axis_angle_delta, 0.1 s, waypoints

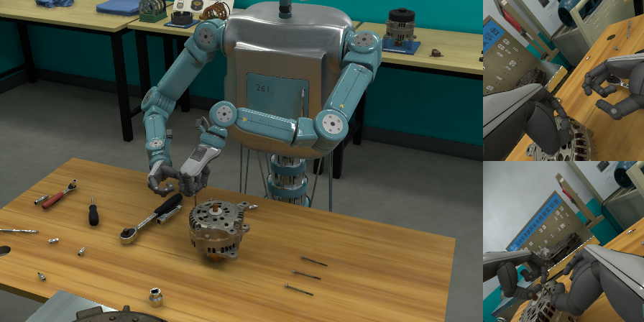R 541 -133 162, 30 95 -7, 95 -30 0, 10, tips 18 30 107, 17 65 108, 7 44 74. L 560 -78 166, 0 0 -100, -96 28 0, 0, tips 18 -35 107, 19 -53 108, 6 -45 62. Base. Camera 1671 512 958, -81 -33 -48, -38 93 -1

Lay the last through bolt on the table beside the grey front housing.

right position: 1.2 3.5 -0.1; rotation: -0.31 0.23 0.92 0.3; gripper: 1.0; thumb: 0.0 0.0 0.0; index: 0.0 0.0 0.0; middle: 0.0 0.0 0.0
left position: 0.0 0.0 1.7; rotation: 0.01 0.11 0.99 0.5; thumb: 0.0 -0.9 -0.5; index: 0.2 0.9 -0.6; middle: 0.0 0.0 0.0
base: 0.0 0.0 0.0
